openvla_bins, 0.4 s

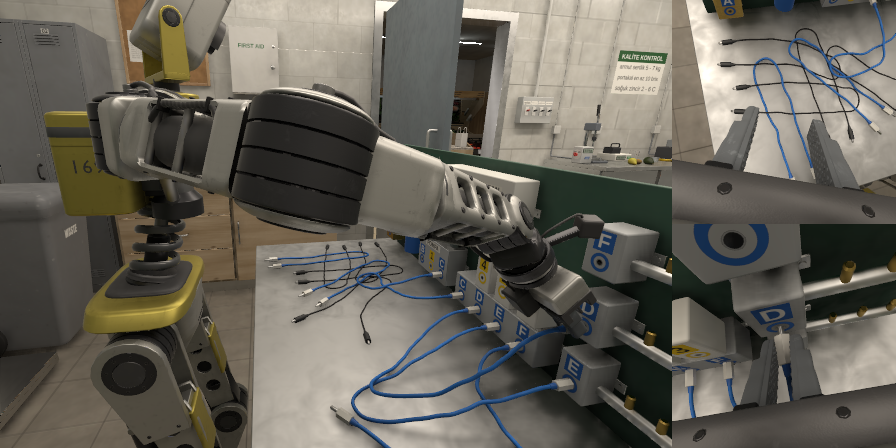R 332 142 490, 65 68 35, 21 28 -94, 12. L -91 -165 1105, 56 82 11, -22 27 -94, 46. Base. Camera 445, 1 -96 -29

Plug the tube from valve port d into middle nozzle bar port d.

137 125 130 128 129 125 1 128 128 128 128 128 128 107 128 128 128
